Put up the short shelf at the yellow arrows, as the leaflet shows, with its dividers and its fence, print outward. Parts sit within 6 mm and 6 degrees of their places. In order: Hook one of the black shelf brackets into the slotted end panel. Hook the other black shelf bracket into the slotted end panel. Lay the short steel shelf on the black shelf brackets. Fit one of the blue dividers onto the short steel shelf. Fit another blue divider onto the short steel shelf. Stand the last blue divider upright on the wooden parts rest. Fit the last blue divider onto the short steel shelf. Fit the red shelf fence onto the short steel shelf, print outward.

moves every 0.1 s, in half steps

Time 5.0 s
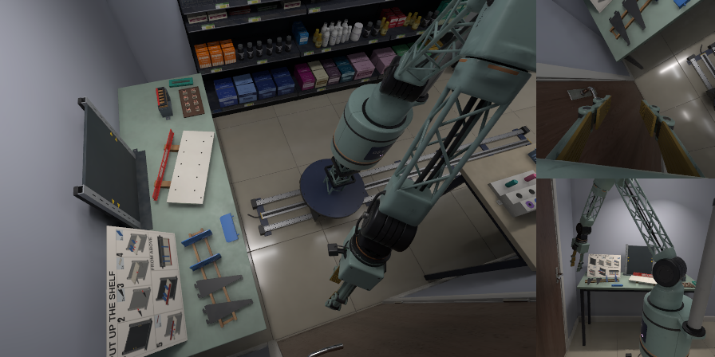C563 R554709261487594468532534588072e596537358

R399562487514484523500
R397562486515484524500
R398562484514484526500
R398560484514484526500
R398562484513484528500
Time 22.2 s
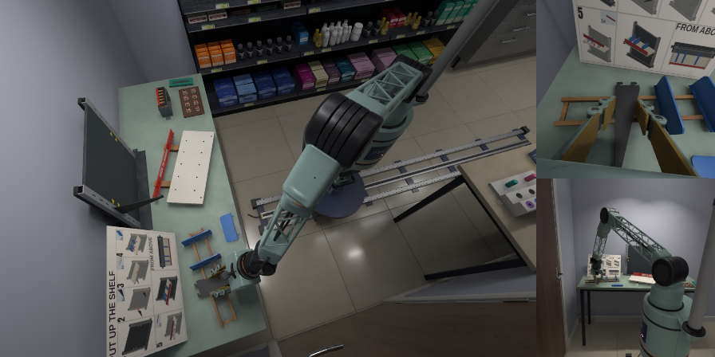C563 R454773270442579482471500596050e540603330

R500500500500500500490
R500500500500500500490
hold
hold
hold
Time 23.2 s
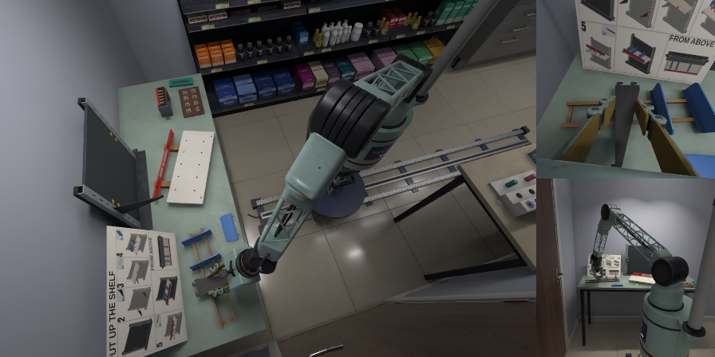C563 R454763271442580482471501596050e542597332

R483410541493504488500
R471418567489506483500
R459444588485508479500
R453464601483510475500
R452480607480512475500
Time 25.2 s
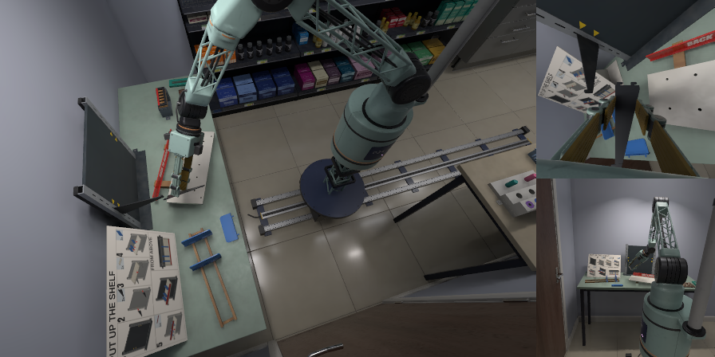C563 R414736361475574437522568570050e503576421

R452484607469512492500
R452484607470510495500
R451482604469510496500
R451484604469510496500
R450484606468508501500
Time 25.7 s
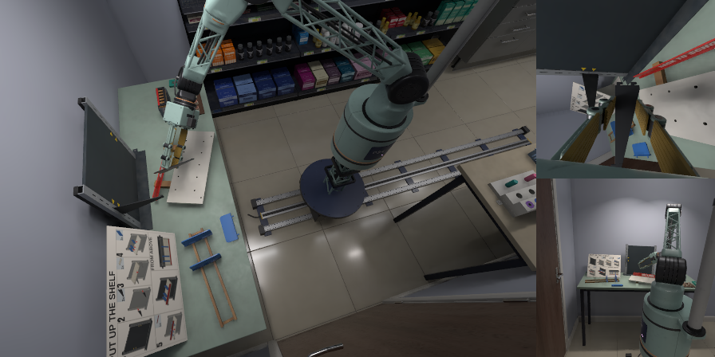C563 R401732388472557422531582548050e494586448

R453484605467506503500
R453484605469506504500
R451484604469506504500
R451484604470504506500
R451486604469504511500
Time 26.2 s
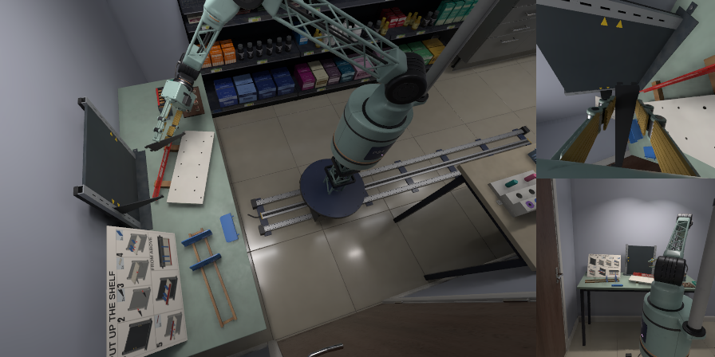C563 R389727415469534411529592525050e488604473

R447486599471502515500
R442486593473502516500
R430490574477500514500
R422494554481502511500
R420500524486502510500
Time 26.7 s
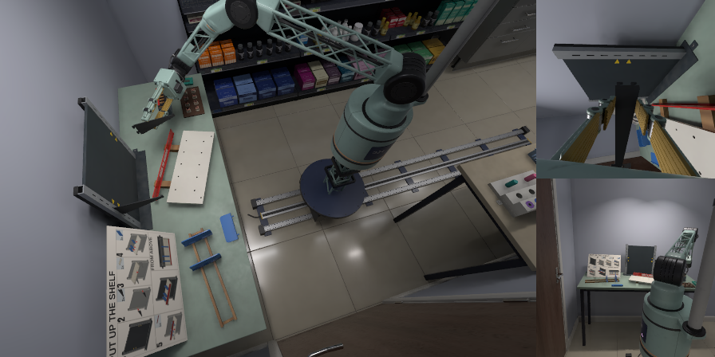C563 R372725435469514406520598509050e483630490

R423504505492504509500
R432506491494506506500
R440504485
R453504484498508503500
R463504483
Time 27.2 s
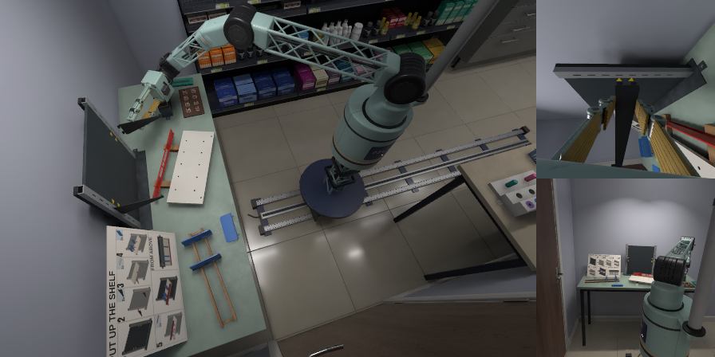C563 R358726435469511406517598506050e478649488

R474502485
R479502489
R487500494499502502500
hold
hold
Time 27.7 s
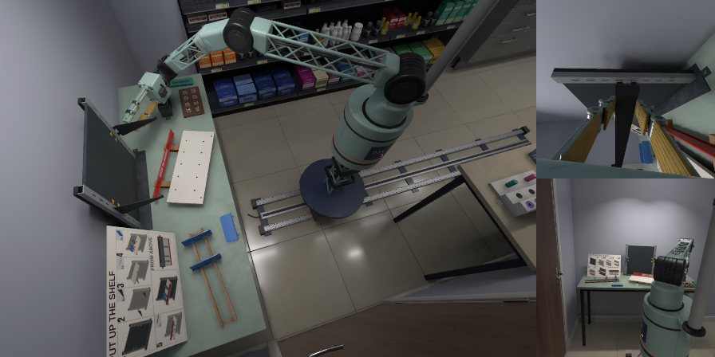C563 R354726433467510406516599505050e478653487

hold
R499500497
R498498496
R495498497
R492498497
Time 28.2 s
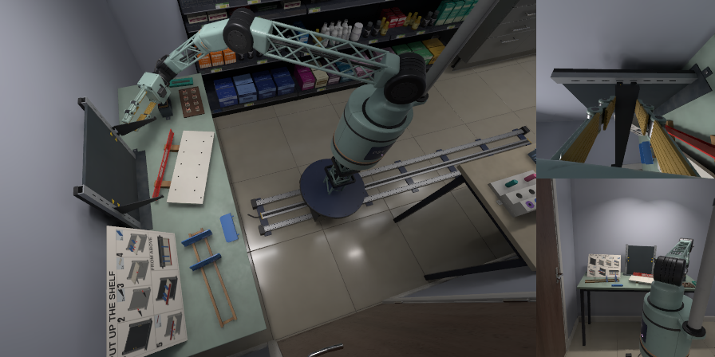C563 R353726432467510406516599505050e477653486

R489500498
R488500497
R489500495
R491498496497502501500
R492500497
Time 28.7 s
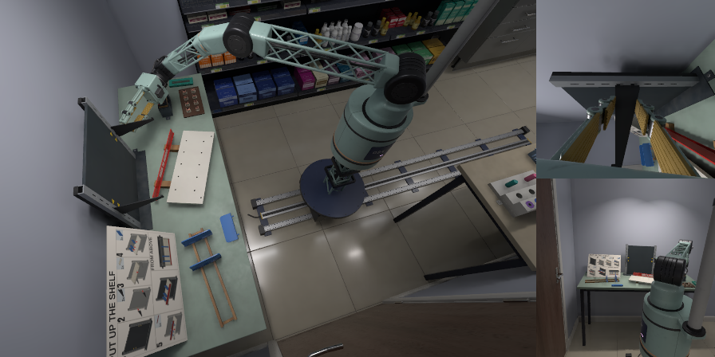C563 R351726431467509406516599504050e477657485

R492502497
R495504497500502500500
R498508499
R498510499
R498514499
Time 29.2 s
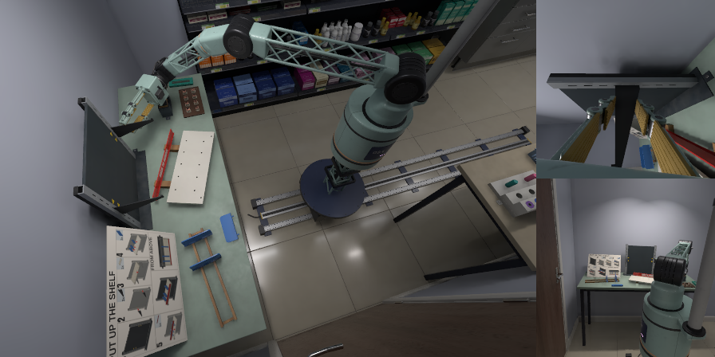C563 R350727431466509407516599504050e477658485

R498510499
hold
hold
R500500500500500500500
hold
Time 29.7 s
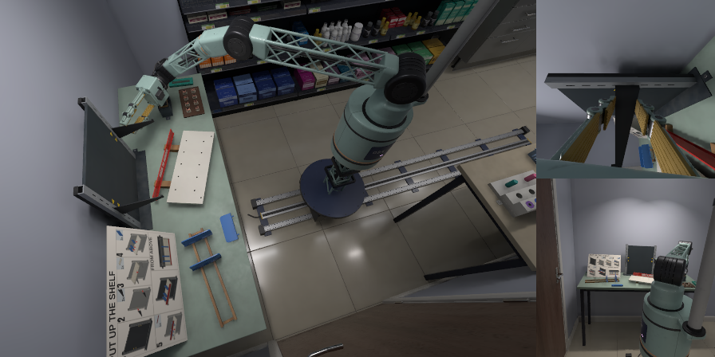C563 R350729431466509406516599504050e477660485

hold
hold
hold
R500500500500500500519
hold
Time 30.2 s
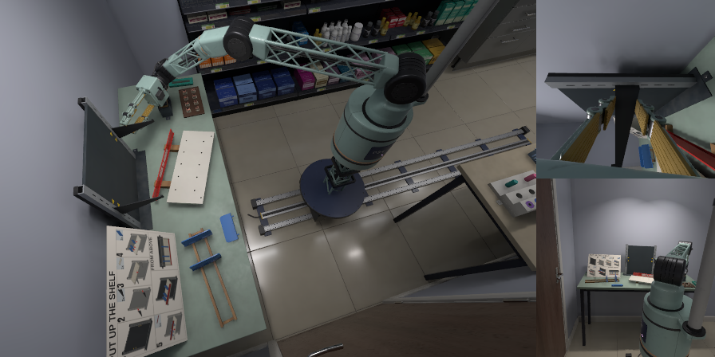C563 R350729431466509406515599504050e477660485

hold
hold
hold
hold
R505500508501500498500
R516498520
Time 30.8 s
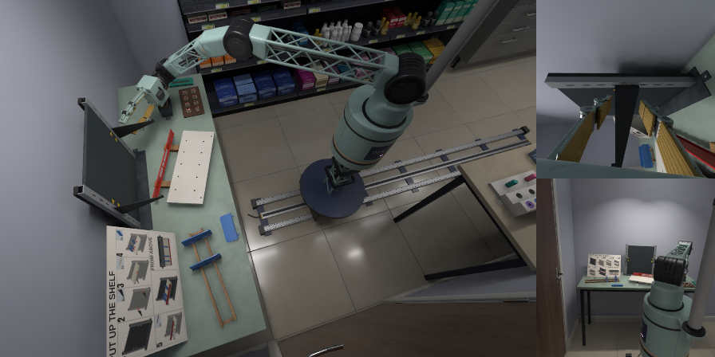C563 R350729431466509406516599504069e477659485

R533496541
R552496560499500497500
R571498567494502494461
R586500563488506490500
R590506544481510485500
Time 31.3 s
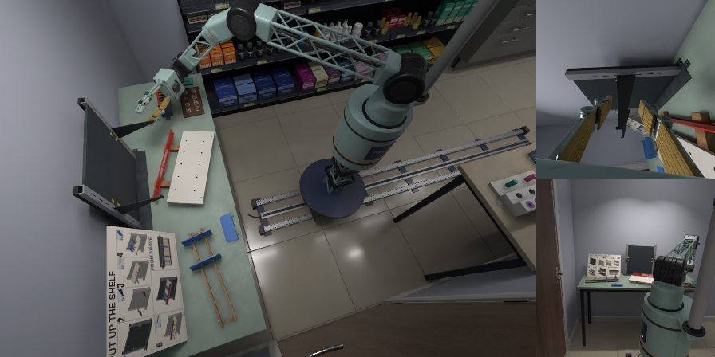C563 R367728446460505408520598496063e481645495

R586512522476512482500
R578516501473512480500
R574518489474514478500
R572520485476518478500
R569518483478520479500
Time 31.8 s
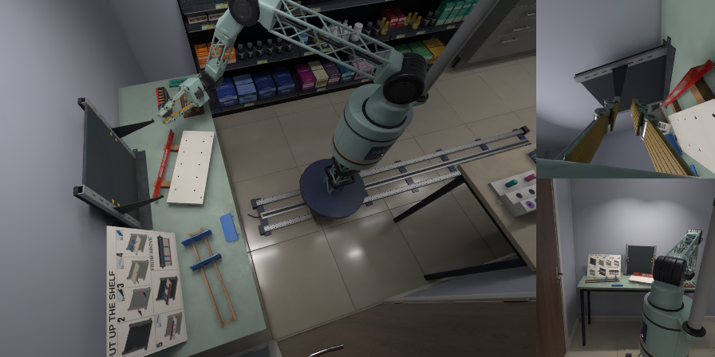C563 R387732446443493418534589469030e485633498

R568520480478520479500
R567524477481522478500
R566524471485524479500
R567524467489526481500
R568530465491528480500
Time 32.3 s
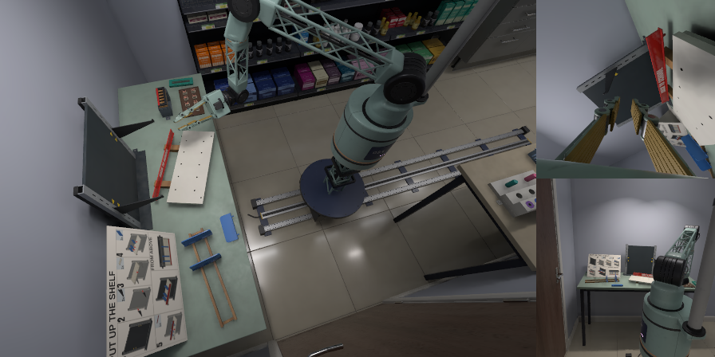C563 R403737441425494434539578450030e484625491

R568534461496530481500
R570534455503532481500
R569536452511532483500
R570538450517530485500
R570538450521528485500
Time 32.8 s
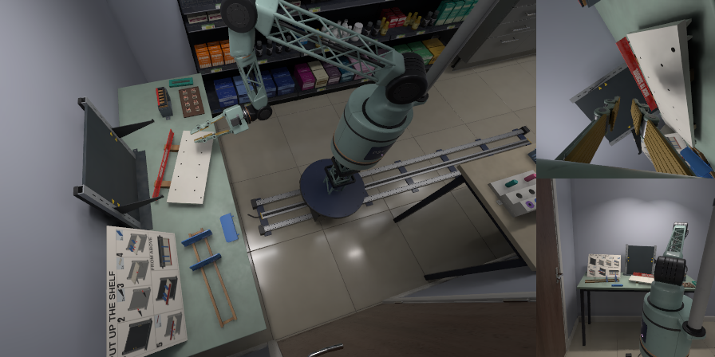C563 R423747430409512460535575444030e481620469

R568538451526526489500
R566536450532524492500
R565538452535520494500
R565536452537518495500
R563534455538516496500
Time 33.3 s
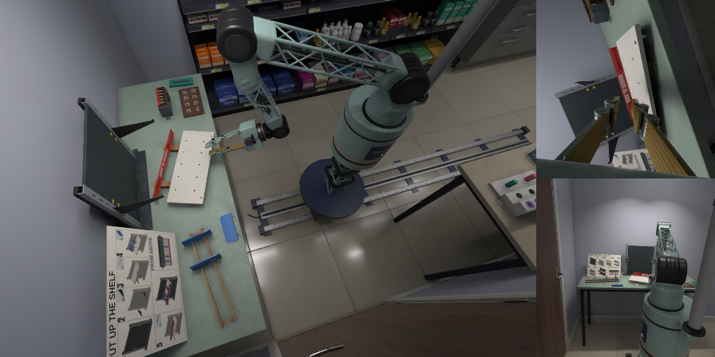C563 R440756418405527481532587462030e479622434

R560534455540516497500
R559532457540514500500
R557532456541512503500
R539534461538510503500
R511538464534510506500
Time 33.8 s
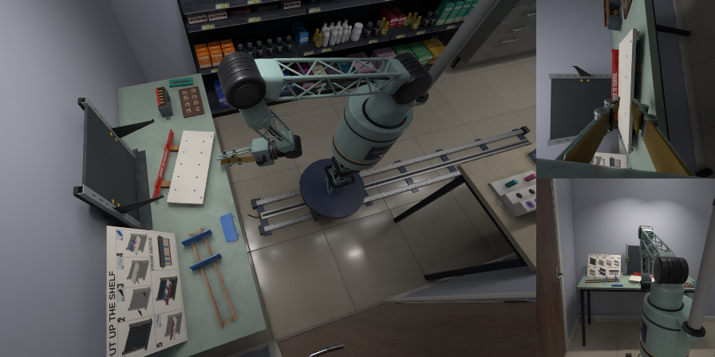C563 R452764408404529497529595491030e484632396

R480536475527508506500
R462528485
R463516498506502499500
R481506500
hold
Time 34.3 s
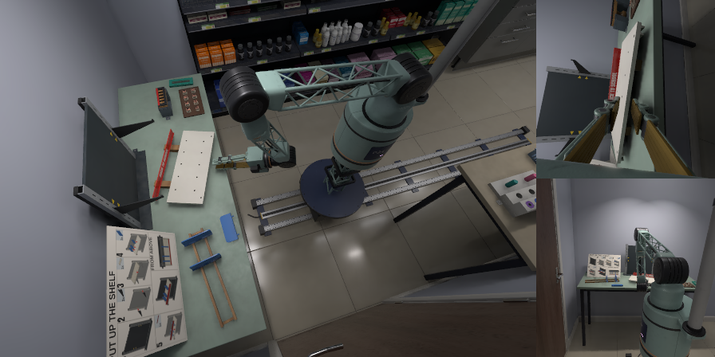C563 R446769405404527503527596499030e486637387

hold
hold
R483506501
R465510499
R447516501
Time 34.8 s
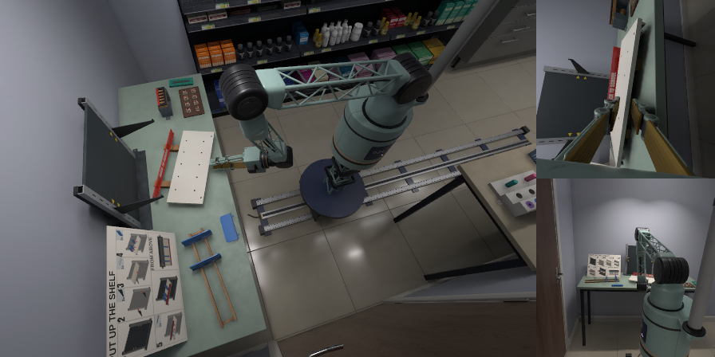C563 R441770405404527503527596499030e485636388

R445516500
R450514501
R461510501500500500500
R478500500501500510500
R493494500500500522470
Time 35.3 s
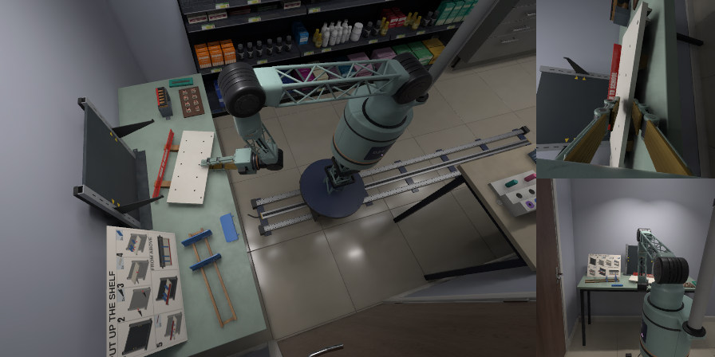C563 R431772406403523503523597499030e483638392

R503490499500498526500
R503490499500500526500
R502492501501500517500
hold
hold
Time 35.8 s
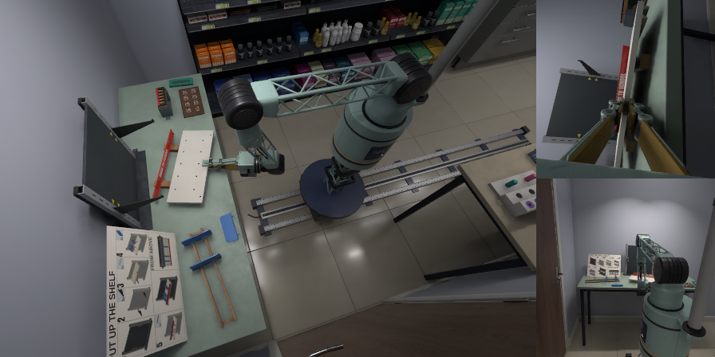C563 R431771406400509503509600500012e482650391

hold
hold
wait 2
R498496499
hold
hold
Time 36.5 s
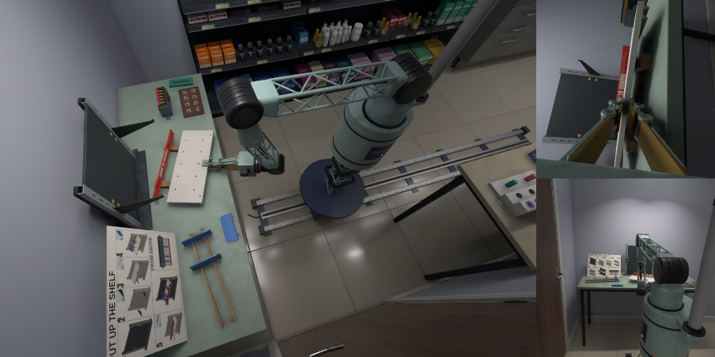C563 R431771405401510503510600500012e482650391

hold
R502482501
R504462501
R506434502
R508414503
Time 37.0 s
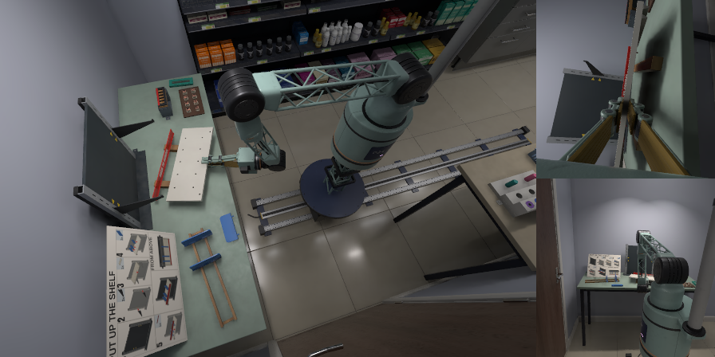C563 R432764405401511503511599500012e483642391

R506396502499498504500
R507388500498496506500
R504386501497496508500
R501388498497494508500
R499388494497492508500
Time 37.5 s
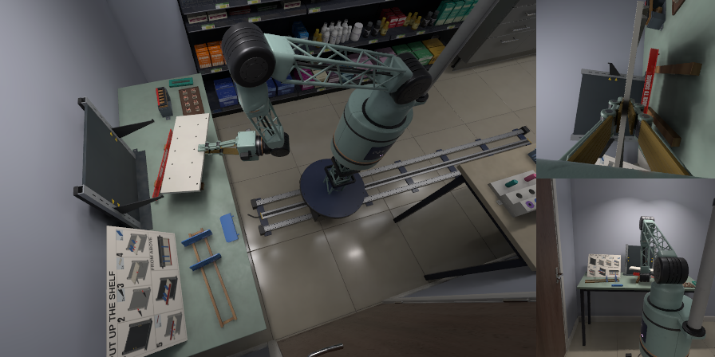C563 R434734405401513498513599499012e489612397

R499386494496492509500
R497386493496490509500
R491390492497490512500
R468402484497486515500
R441422474496484517500
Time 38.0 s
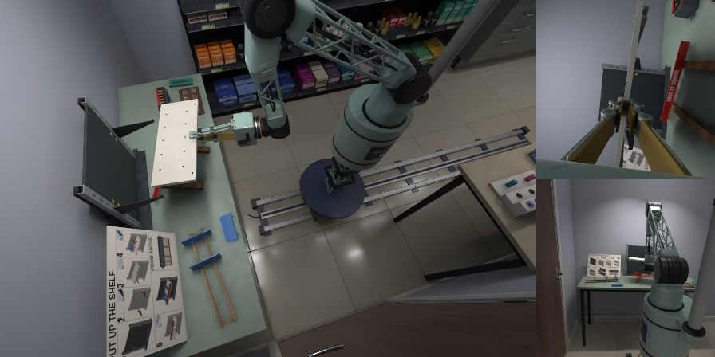C563 R430708402401508487509600497012e500585409

R416456467498482518500
R405486462499482516500
R399512461500484514500
R400522463501488513500
R408528466501492510500
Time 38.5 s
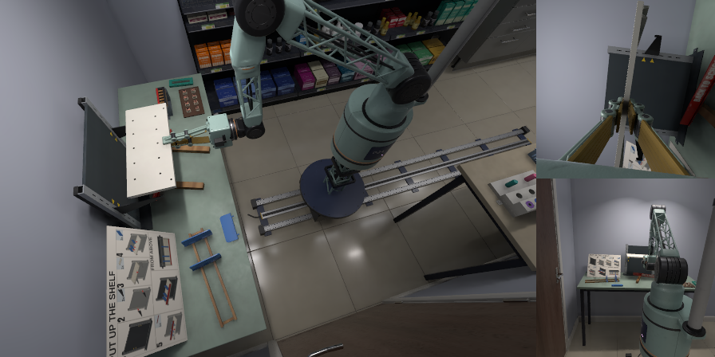C563 R405707393404499472499600498012e495589418

R414530470500496507500
R430530476501498506500
R444528480
R461520487
R475514491
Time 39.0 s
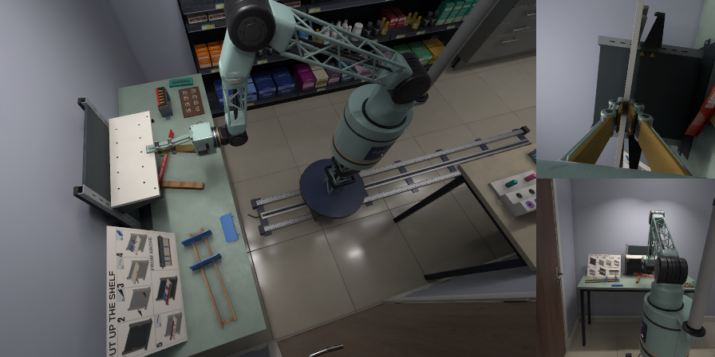C563 R390714388404498471498600499012e490599417

R489506495
R497500498
hold
hold
R498500499498500506500
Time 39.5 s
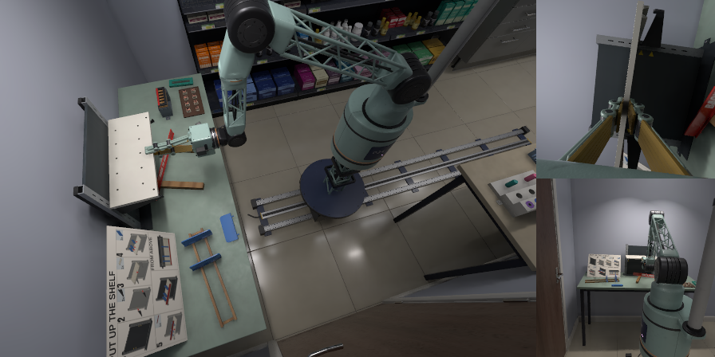C563 R389715387404498471498600499012e490600416

R497504498
R495508497
R497508498
R498508499
R500508500
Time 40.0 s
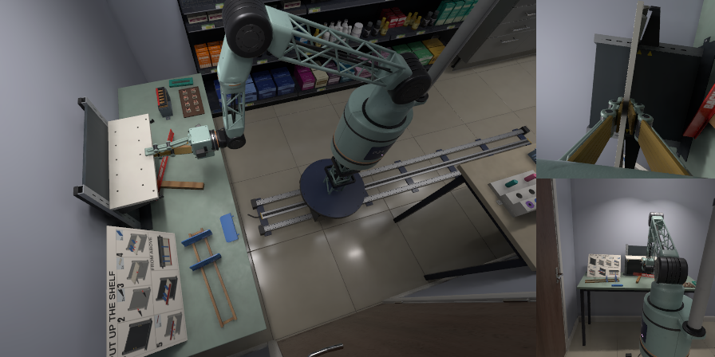C563 R388718387404497471497600499012e488603416

R500508500
R500508500
R498508499
R500506500497500505500
R500506500
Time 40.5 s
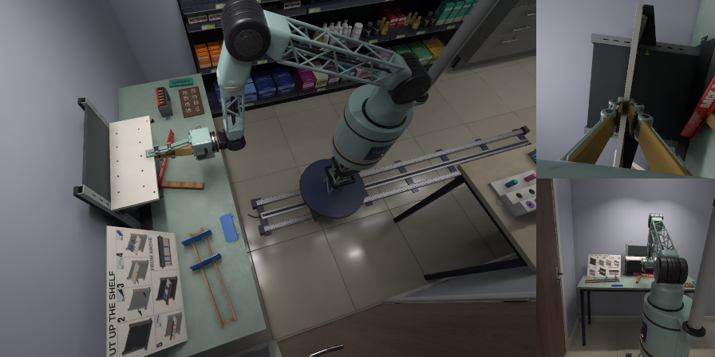C563 R388720387404496471496600498012e487606415

R500508500499500504500
R500508500
hold
hold
R500498500
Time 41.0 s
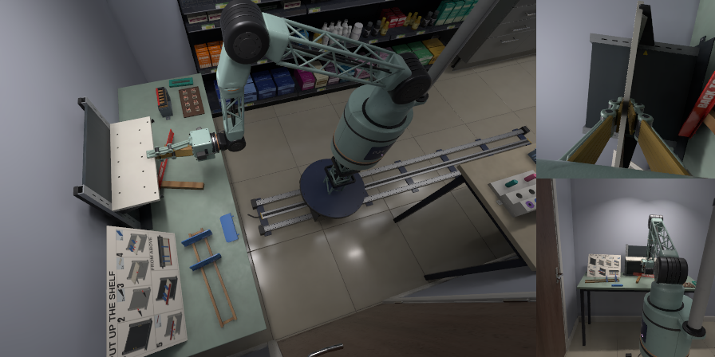C563 R388722387404496471496600499012e486608415

hold
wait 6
R500500500500500500516
hold
hold
hold
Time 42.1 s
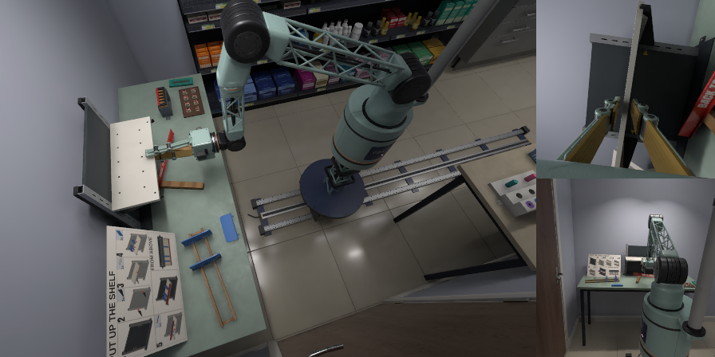C563 R388721387404497471497600499028e486607415

hold
R514502504
R531502511
R558504517
R580506521503500499497
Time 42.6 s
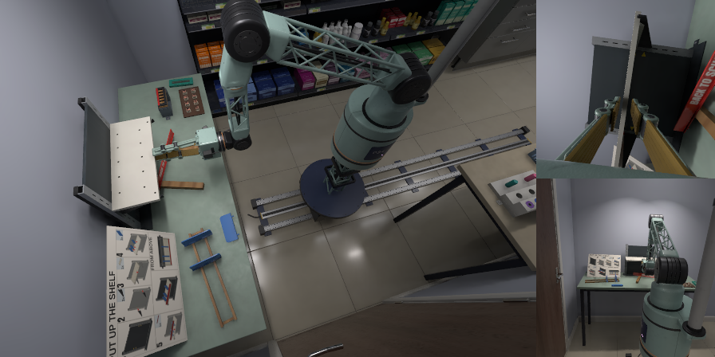C563 R397722389404497471497600499028e486607416

R583510508512500496500
R573514487523498494500
R553520466533496490500
R537522455538496489500
R524520451538494489500
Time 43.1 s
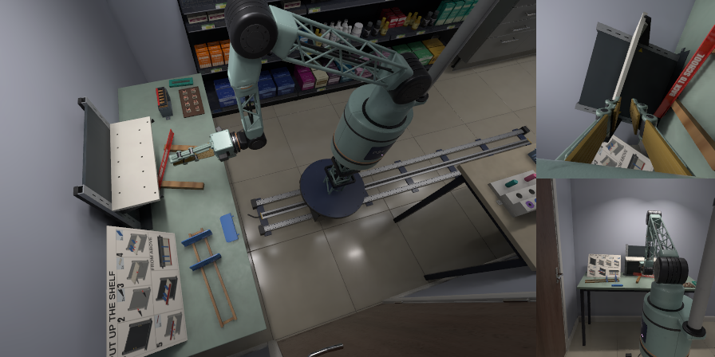C563 R411727384405511469503597524025e491600410

R523522450538494489500
R523522453538492489500
R524520449538490489500
R523520450539490487500
R524522449539488487500
